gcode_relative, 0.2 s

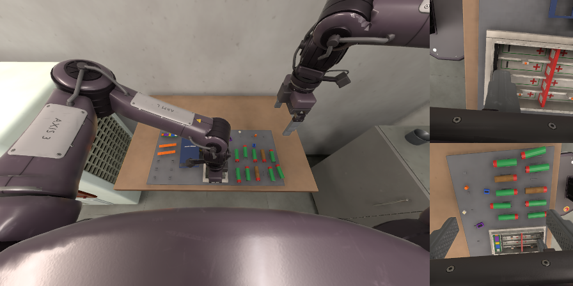R 444 -224 268, 0 0 -100, -100 0 0, 110. L 327 -3 37, 0 0 -100, 100 -1 0, 0. Base. Head 0 58. Camera 123 -1 626, 53 0 -85, 0 -100 0

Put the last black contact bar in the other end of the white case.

T2 G91 G1 X0.1 Y0.0 Z2.5
